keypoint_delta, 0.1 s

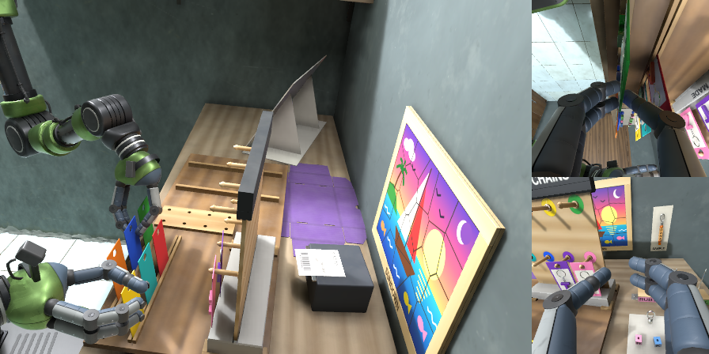R -135 413 372, 99 9 10, 10 0 -99, 22, tips 0 -20 145, 12 19 147, -12 19 146. L -215 515 643, 3 86 -50, 99 -10 -11, 0, tips 0 9 146, 12 -8 147, -12 -8 147. Base. Camera 614, 5 50 86, 100 -9 0

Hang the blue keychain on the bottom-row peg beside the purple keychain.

R500500500501500495500500504t500500500i500500500m500500500 L501492499t500497498i500503498m500502499 B500500500
